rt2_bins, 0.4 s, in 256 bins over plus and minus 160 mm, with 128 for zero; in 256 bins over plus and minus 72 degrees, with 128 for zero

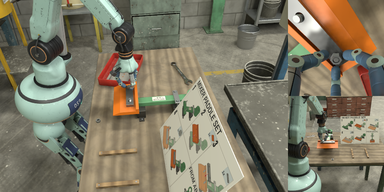R 364 -14 124, 1 1 -100, -64 77 0, 29, tips 0 -22 147, 19 11 146, -20 11 146. Base. Camera 683 -880 783, -22 75 -62, 97 24 -4

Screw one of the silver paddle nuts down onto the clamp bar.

0 128 128 128 128 128 128 222 128 133 128 124 125 128 132 126 128 128 128 128
